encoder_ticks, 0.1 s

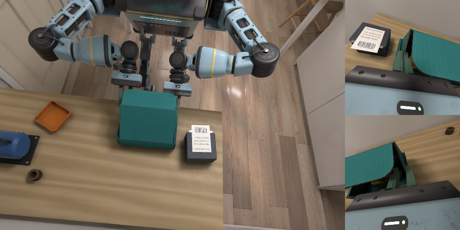R joints 119 33 -94 133 -161 99 99, 537 -105 127, 91 -1 -42, -3 -100 -4, 18. L joints 133 30 -108 130 -155 93 111, 552 99 122, 90 2 -43, 4 -100 3, 2. Torso joints 302. Base. Camera 894 60 888, -40 4 -92, -8 99 8
3404,2429,980,3567,212,3174,3174,18,3559,2385,820,3524,283,3101,3306,2,302,0,0,2048

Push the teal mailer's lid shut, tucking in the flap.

3462,2497,959,3617,260,3142,3177,58,3561,2385,822,3521,295,3093,3299,0,301,0,0,2048
